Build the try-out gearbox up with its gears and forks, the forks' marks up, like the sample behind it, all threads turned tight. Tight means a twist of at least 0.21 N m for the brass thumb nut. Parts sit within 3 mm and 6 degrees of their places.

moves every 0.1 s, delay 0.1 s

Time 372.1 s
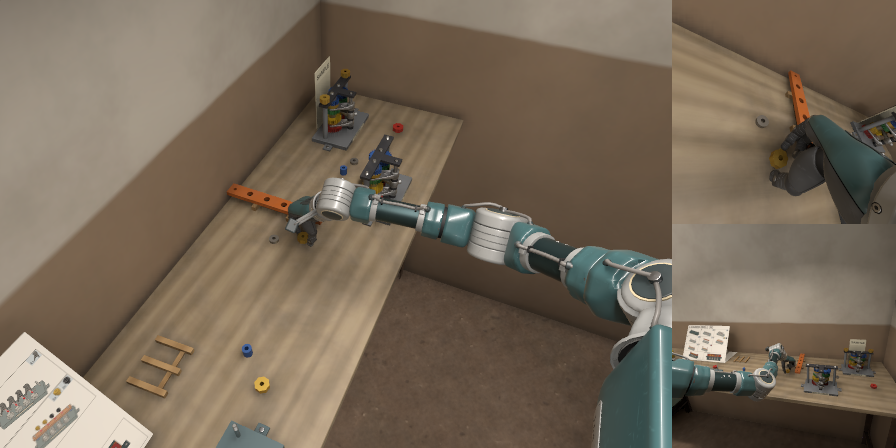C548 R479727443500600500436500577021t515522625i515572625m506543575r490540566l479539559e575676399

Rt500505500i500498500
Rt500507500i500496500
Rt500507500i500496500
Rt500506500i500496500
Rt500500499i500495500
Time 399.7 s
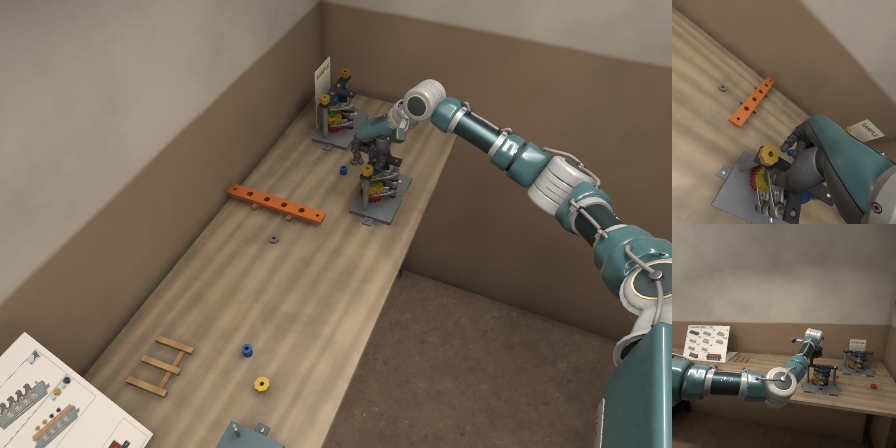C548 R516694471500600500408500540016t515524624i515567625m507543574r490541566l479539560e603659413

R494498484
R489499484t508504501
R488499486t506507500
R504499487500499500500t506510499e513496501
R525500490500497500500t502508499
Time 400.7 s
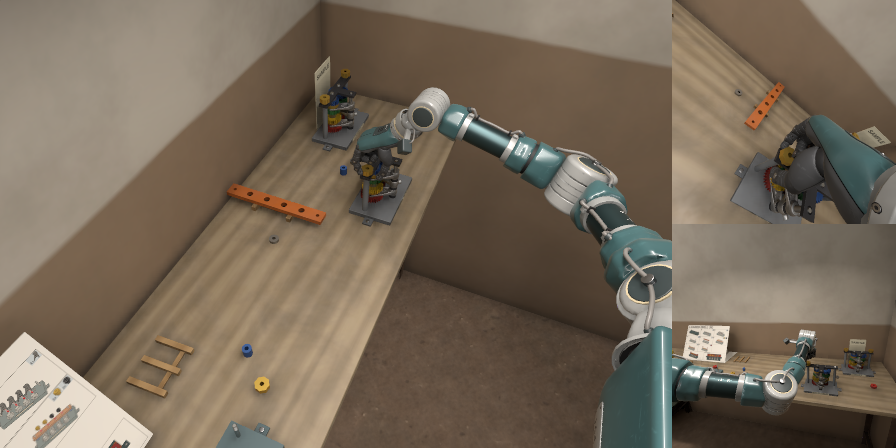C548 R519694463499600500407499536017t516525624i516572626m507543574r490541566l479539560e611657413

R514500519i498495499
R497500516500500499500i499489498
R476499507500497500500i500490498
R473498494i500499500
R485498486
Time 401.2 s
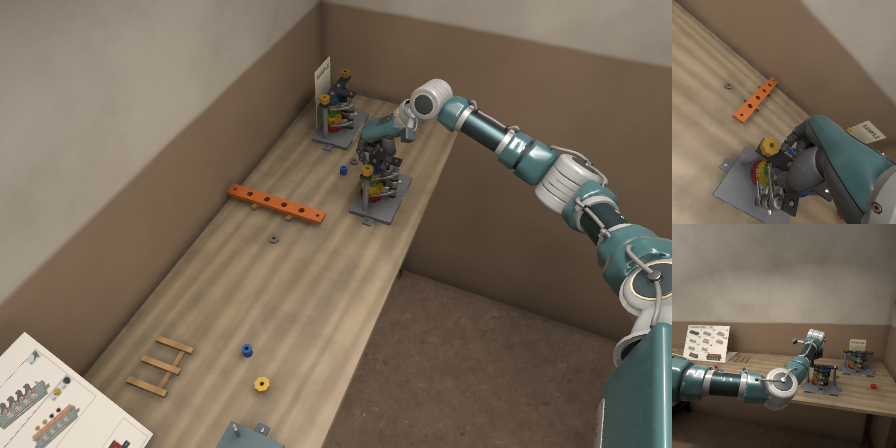C548 R519694472499600500406500535016t515524624i515567625m507543574r490541566l479539560e605658413

R496498484i500502501
R495499483t506503500
R489499483t509504500
R487499486t508504500i500503500
R499499488500498500500t506507499
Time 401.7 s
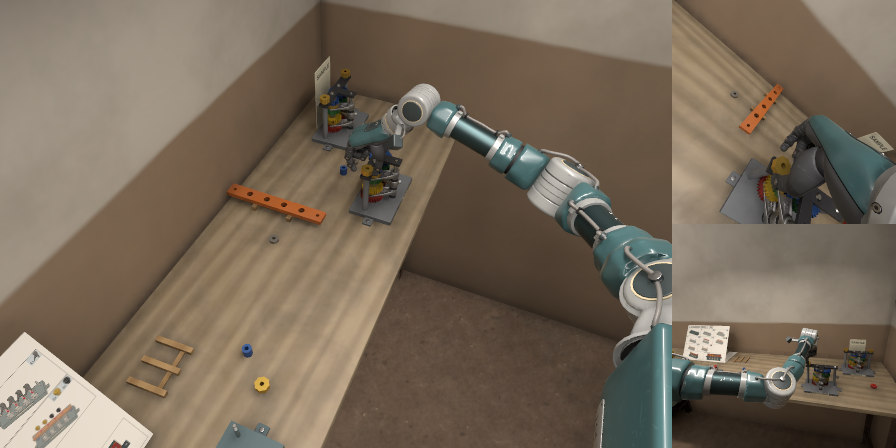C548 R514694465500600500406500534024t512517625i515569626m507543574r490541566l479539560e603659413

R515500493500497500500
R521499504t498500500
R515498513t497498501
R505499511
R500500503t499499500
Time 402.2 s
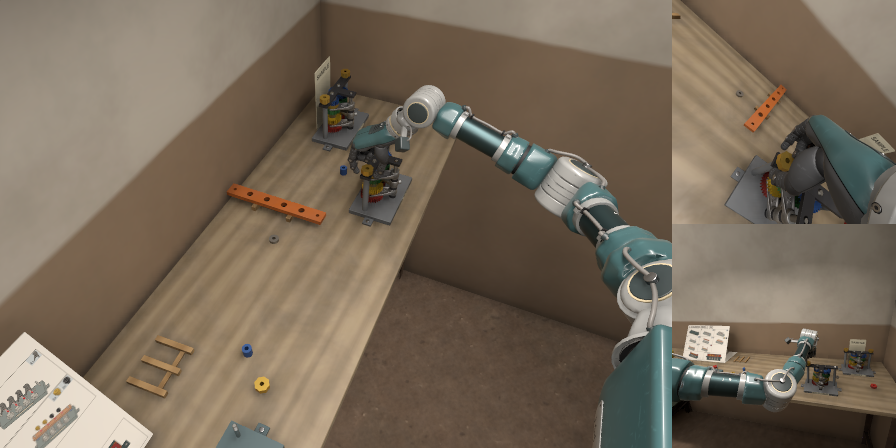C548 R517694465500600500405500531020t516523624i515572626m507543574r490541566l479539560e607658413

hold
hold
hold
hold
hold
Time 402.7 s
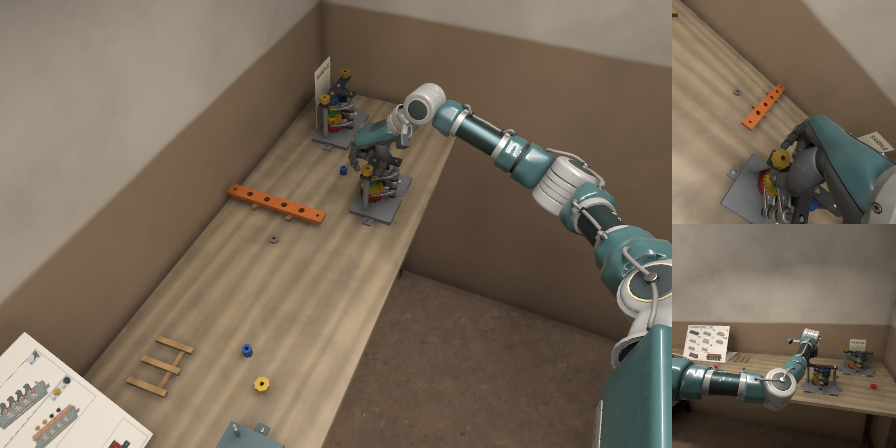C548 R517694466500600500405500531021t515522624i515572626m507543574r490541566l479539560e606658413

hold
R500499498501497500500
R501498499501495500500
R501498499500495500500
R501499499500496500500
R500499498500497500500
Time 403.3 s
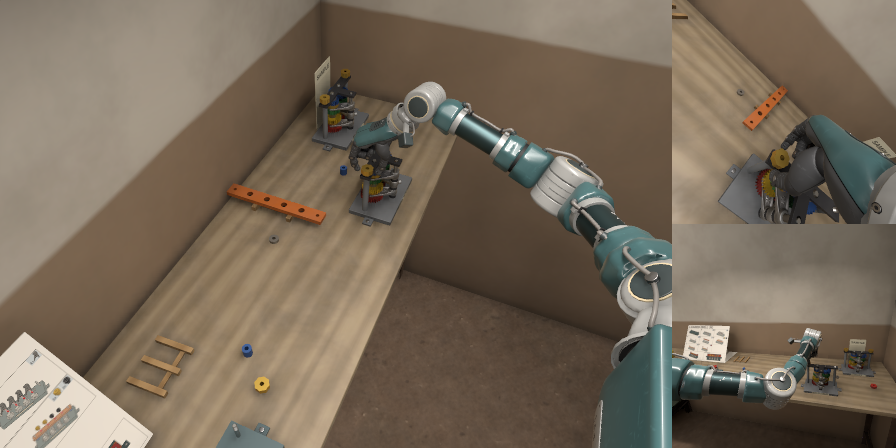C548 R517694467500600500403500526021t515522624i515572626m507543574r490541566l479539560e606658413

hold
hold
Rt500503500i500496500
Rt500505500i500494500
Rt499505500i500494500
Rt499505500i500494500
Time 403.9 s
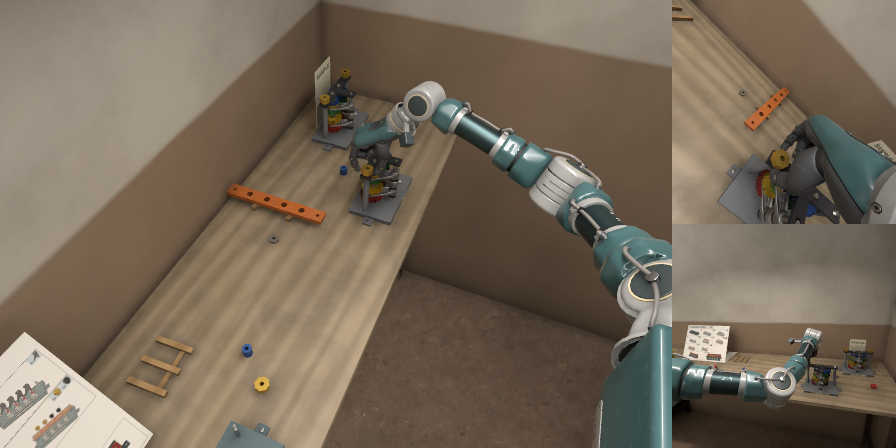C548 R517694467500600500403500524017t516524624i515569626m507543574r490541566l479539560e605658413

Rt500505500i500498500
Rt501505499i501492498
Rt502517495i503481494m500500498r500500498l500500498
Rt503527490i505471488m500500497r500500497l500500497
Rt503530488i506469486m500500497l501500497
R501499498t503530488i505468486m500500497r500500497l501501497
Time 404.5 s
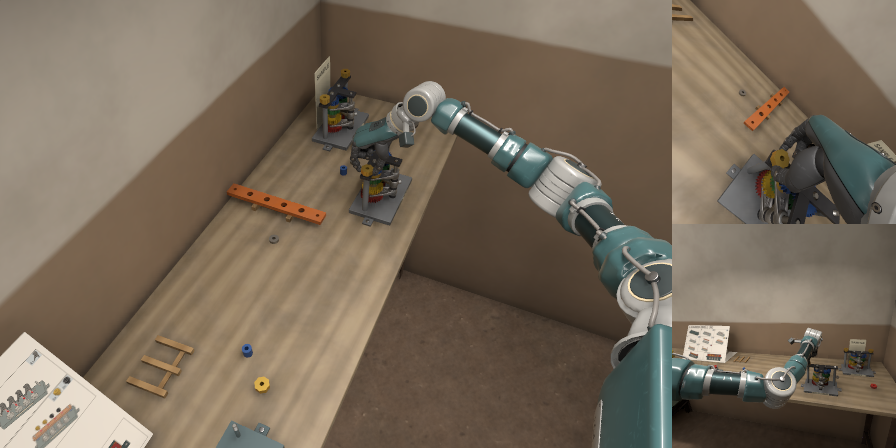C548 R517694467500600500403500524010t516529624i516565626m507543572r490540563l479539557e605658413

Rm500500497r500500497
Rt503530488m500500497l500500498
Rm500500497r500500497l500500498
hold
Rm500500497r500501497l500501498
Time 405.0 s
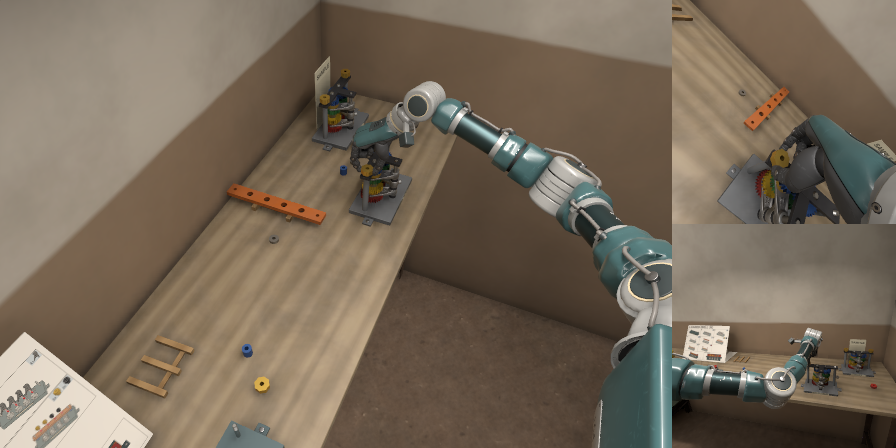C548 R517694467500600500403500524010t515529624i516565626m507543567r490540559l479540554e605658413

R502499498
Rm500500497l500501498
Rm500501498r499501499
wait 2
R502499497500503500500m500501499r500501499l500501500
R502499497500509500500
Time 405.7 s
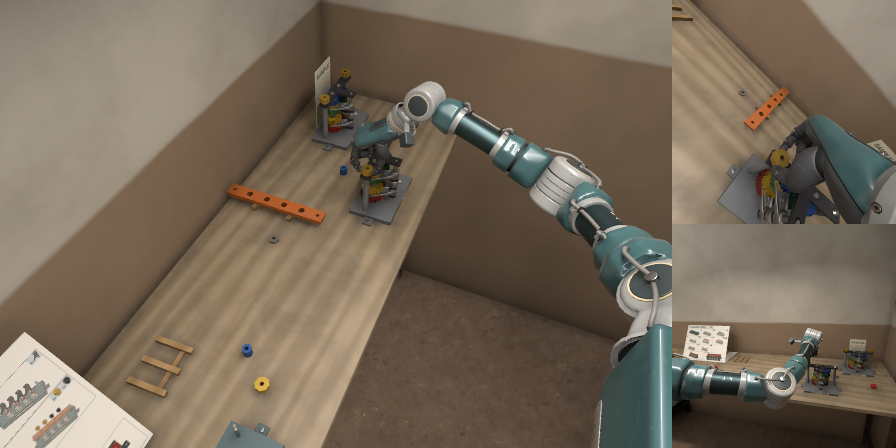C548 R517694467500600500403499524010t515529624i516565626m507544563r490542557l478541551e605658413

R501499497500514500500
R502499498500515500500
R502499498500516500500
R502499499500516500500t508529488
R502498499500516500500
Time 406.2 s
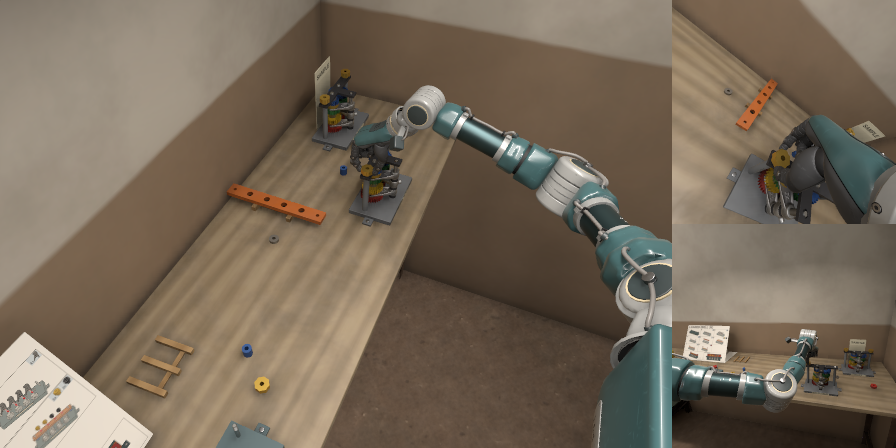C548 R517694466499600500411499545010t511530624i517565626m507545562r490543556l478542551e608658413

R502498499500516500500
R502499499500517500500t512529488
R502498499500517499500
R503498499500515499500t516529488
R503498500500511500500
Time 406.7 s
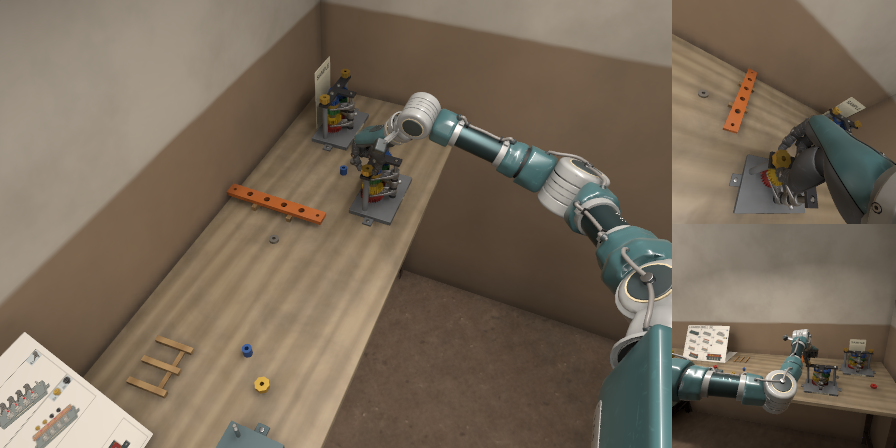C548 R517694466500600500426499567010t507530623i518565626m507545562r490543556l478542551e609659413

R503498500500508500500t519530488
R501499498500500500500
Rt521530488
hold
Rt522531487
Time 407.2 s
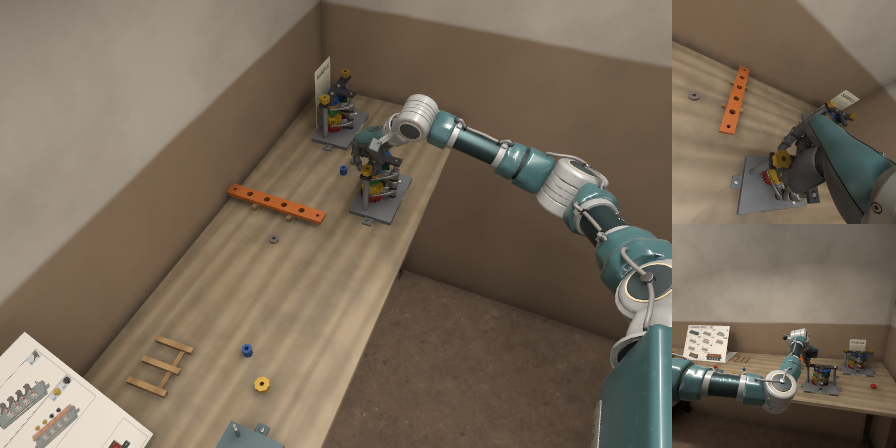C548 R517694466499600500431499572010t507530623i519564626m507545562r490543556l478542551e609659413

hold
Rt519530488
Rt511515497i500484495
Rt499500500i500500501
Rt500499500i500501500
Rt501498500i500501500
Rt501498500i500501499
Rt501497500i500502500
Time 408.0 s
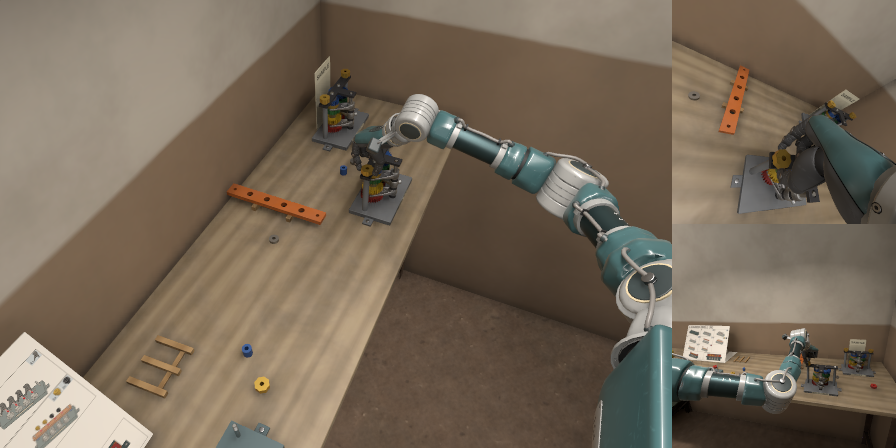C548 R517694466499600500431499572013t506528623i519568626m507545562r490543556l478542551e608659413

Rt504492500i499508499m500499505r500498503l500500502
Rt506493501i497508499m500499506r500498506l501498505
Rt506495501i496505499m500500506r500498506l501497504
Rt505500501m499499508r500499507l500498504
R499493495500499500500t503503500i499499500l500499504
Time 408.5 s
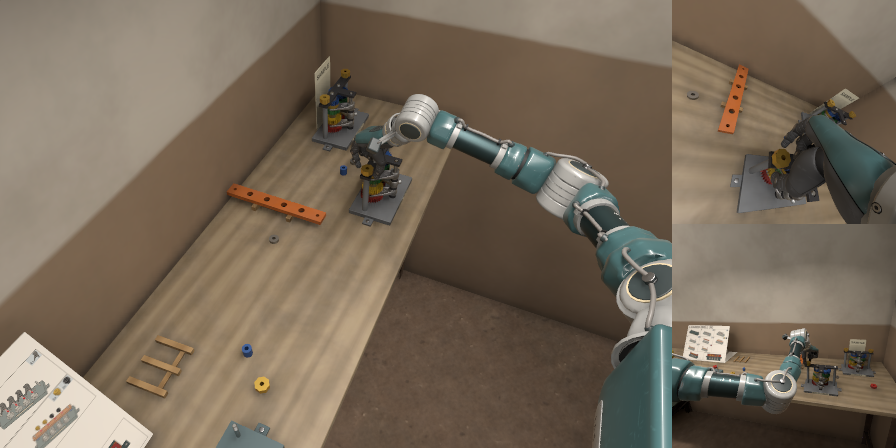C548 R517694466499600500431499573025t513520624i516576625m507544569r490540562l479539556e608659413

R497485489500497500500t502508499i500494500m500500503r500501502l500500503
R490488474500492500500t501500500i500498500m500500501r500501501l501500502
R481501456501486500500t500502500i500497500
R475512443500482500500t500496500i499500500
R473515439500481500500
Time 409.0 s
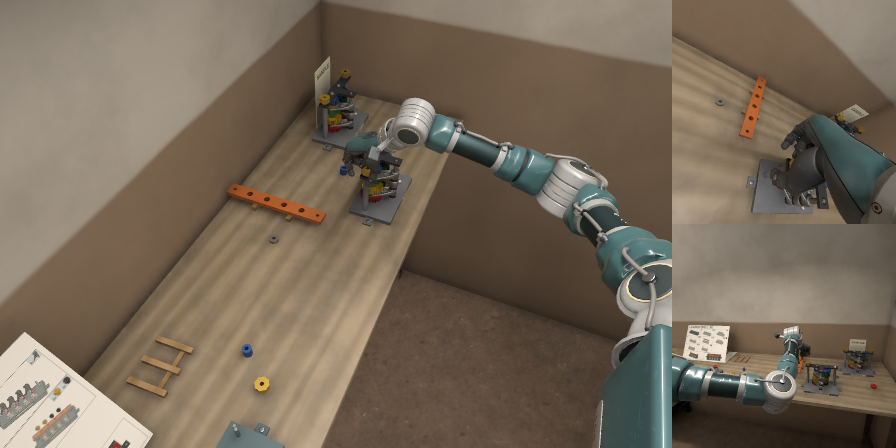C548 R511692453499600501421499562019t515524624i515572625m506543574r490541566l479539559e608659413

R473514439500480500500
R473514439500480500500
R473515440500481500500
R473515440500481500500
R473515439500480500500
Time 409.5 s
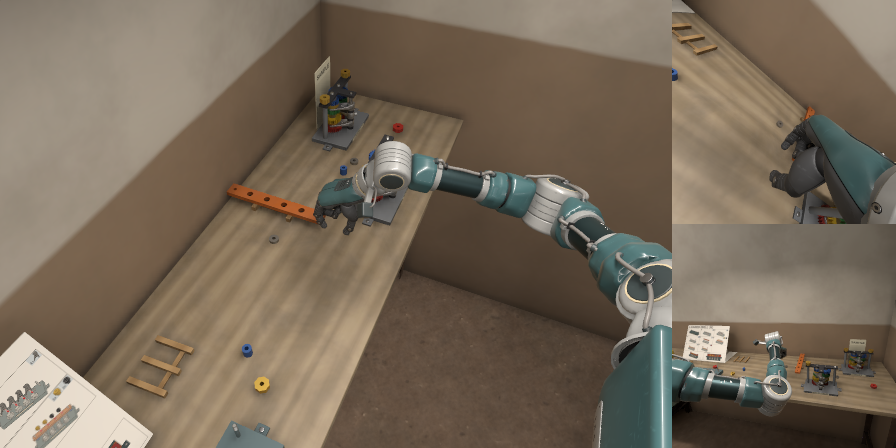C548 R497700422499600501405499531022t515521624i515572625m506543574r490541566l479539559e602667410

R473514439500480500500e474513491
R473514439500480500500
R473514439500481500500
R473515439500481500500
R473515440500481500500
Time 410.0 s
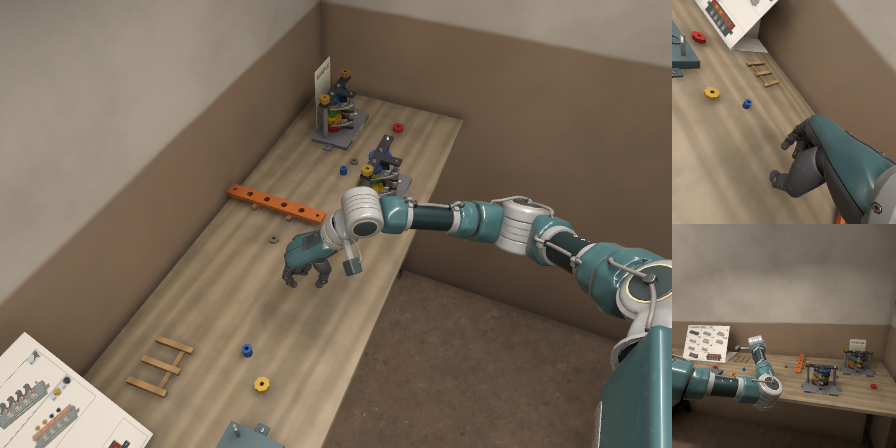C548 R482708390500600500400500495022t515521624i515572625m506543574r490541566l479539559e588675404

R474514441500481500500
R475514442500481500500
R478512449500483500500
R482510457500487500500
R487507469500491500500
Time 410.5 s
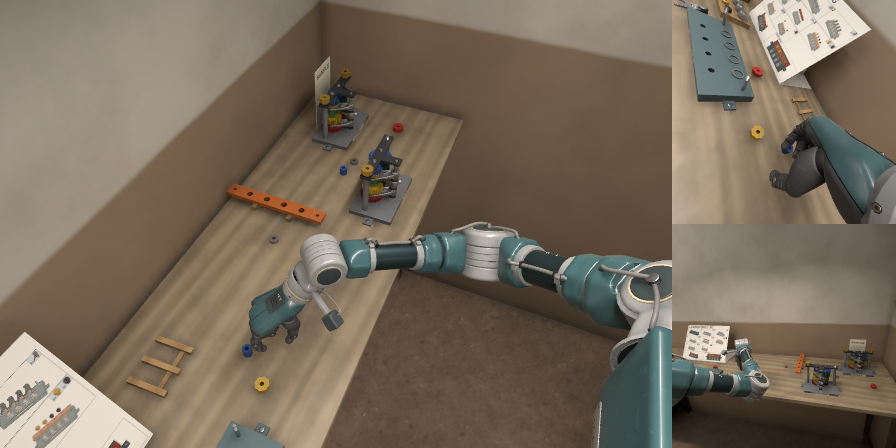C548 R469716362500600500407500463022t515521624i515572625m506543574r490541566l479539559e570681393

R492504480500494501500
R496503490500497501500
R499502495
R501502498500500500500
R501501499
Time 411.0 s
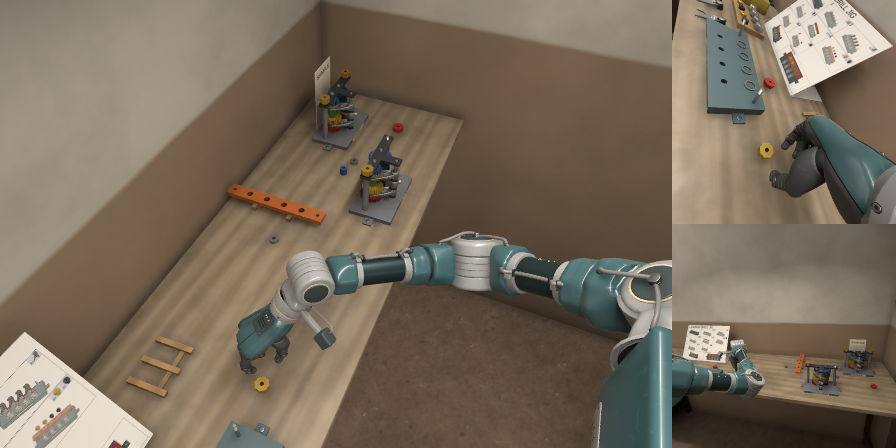C548 R466718354500600500410500456022t515521624i515572625m506543574r490541566l479539559e564682389

hold
hold
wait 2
R499500495500505500500
R497501491500511500500
R496502486500515500500
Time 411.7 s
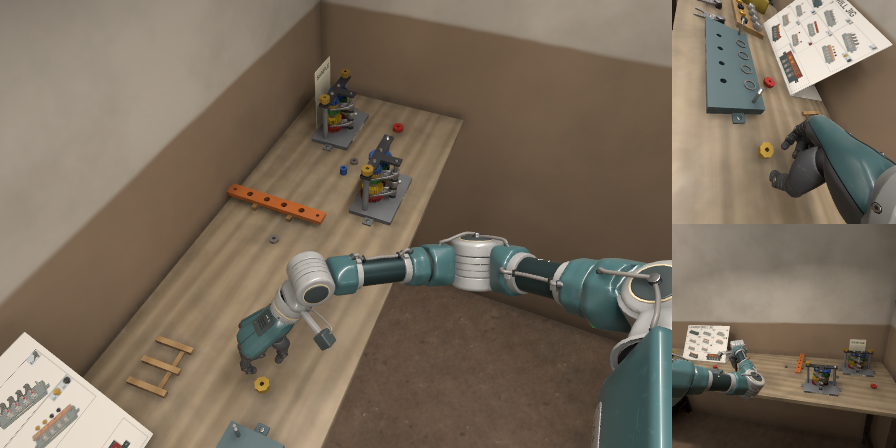C548 R466718354500600500409500458022t515521624i515572625m506543574r490541566l479539559e564682388

R495504485500516500500
R497513490500512500500
R499521495500506500500
R500521498
R500513499
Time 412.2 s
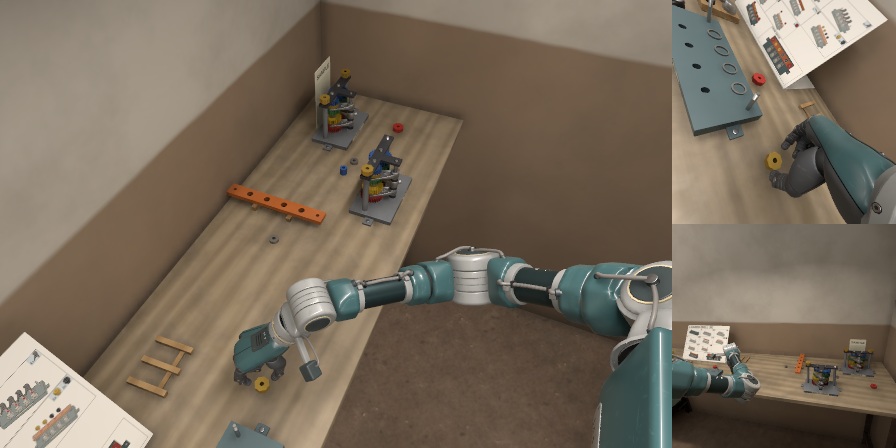C548 R464724349500600500402500479022t515521624i515572625m506543574r490541566l479539559e563687383

R501506498
hold
hold
Rt500503500i500497500
Rt500505500i500495500
hold
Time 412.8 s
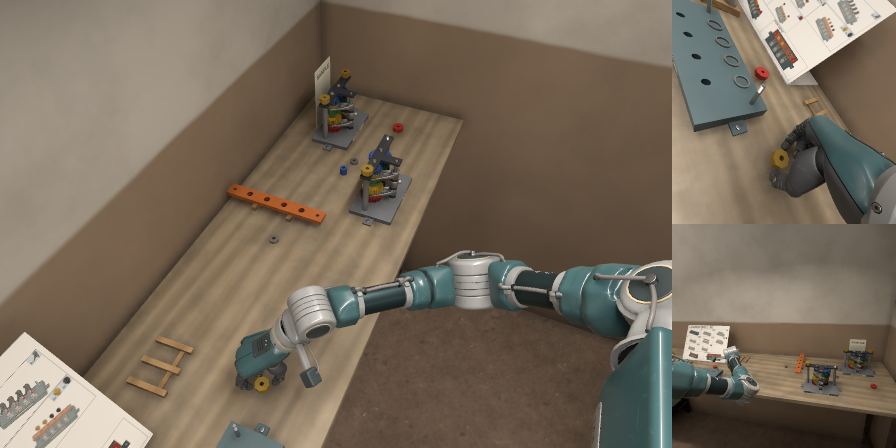C548 R464727349500600500402500479021t515522624i515572625m506543574r490541566l479539559e564688383

Rt500504500i500495500
Rt500503500i500495500
Rt500503500i500495500
Rt500501500i500497499
Rt500506499i501493498m500501498r500500498l500500499
Rt501511497i502489497m500500497r500500497l500500497
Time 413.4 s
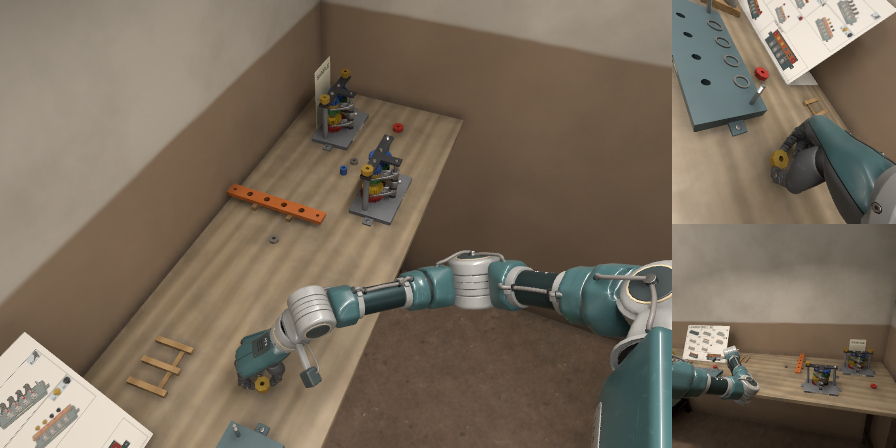C548 R464727349500600500402500479013t515526624i515566626m506543574r490541566l479539559e564688383

Rt501513497i502488497m500500497
Rt501513497i502487497m500500497r500500497l501500497
Rm500500497r500500497
Rm500500497r500500497l501501498
Rm500500497r500500497l500501498
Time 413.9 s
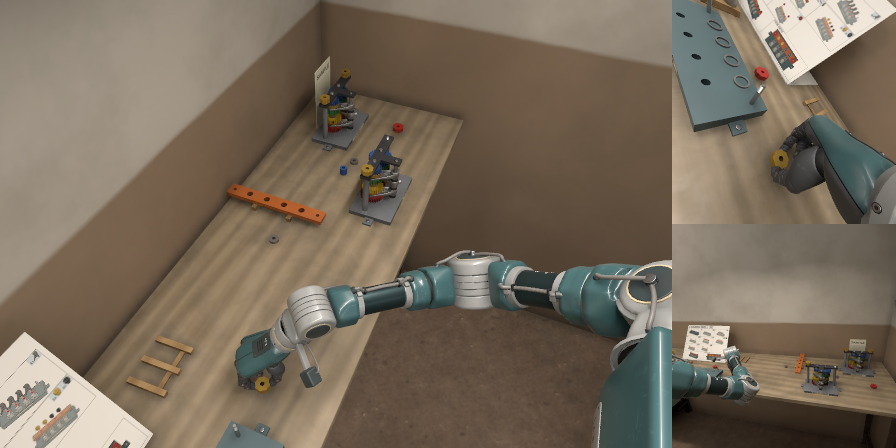C548 R464727349500600500402500479012t515527624i515565626m506544570r490540562l479539556e564688383

hold
Rm500500497r500501497l500500498
hold
R500500499m500500497l500501498
Rm500501498r499501498
R500500499
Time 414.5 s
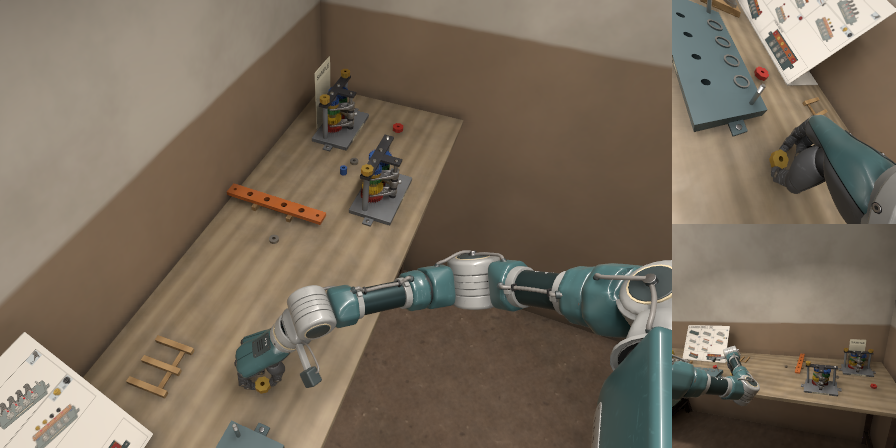C548 R463727349500600500402500479012t515527624i515565626m506544564r490541557l479541552e564688383

hold
hold
R501489501
R503477505
R510469519500498500500e506484519
R518469534500496500500
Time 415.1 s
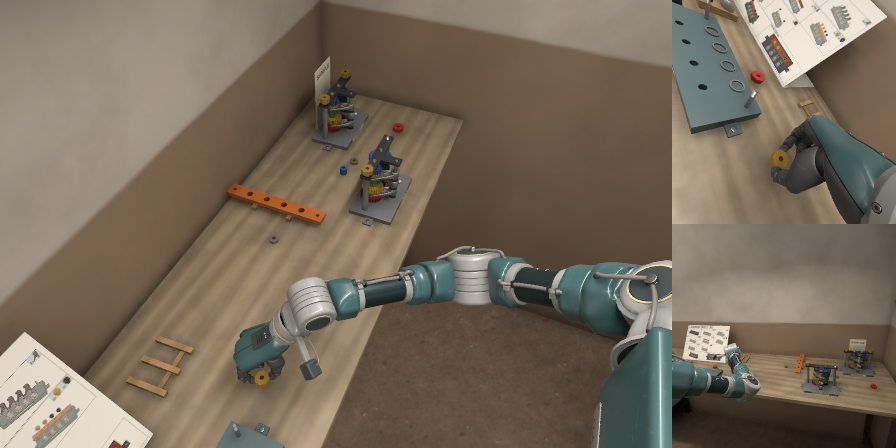C548 R464722351500600500402500479012t515527624i515565626m506545563r490542556l478541551e564687384

R522468546500495500500
R523469548500494500500
R523469549500494500500
R523469548501494500500
R523470548501494500500t502513496i501488496m500501499r500501499l500501500
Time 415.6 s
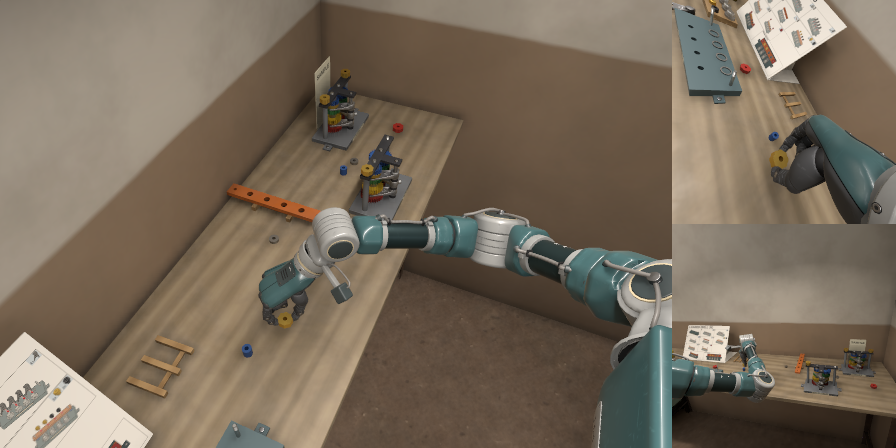C548 R475706376500600500405500469012t515527624i515565626m506545563r490542556l478541551e575677398

R523470548500494499500
R523470548500494499500
R523469548500494500500
R522471546500495500500
R520473543500495500500
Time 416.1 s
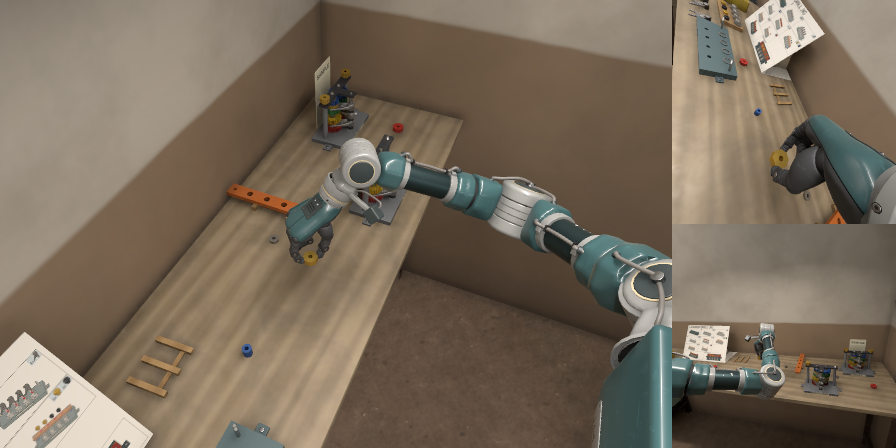C548 R487690402500600500409500459013t516528624i515565625m506546562r490543556l478542551e585667407

R517478535501496500500
R514482527501497500500
R510487517500498499500
R506492510
R503497503
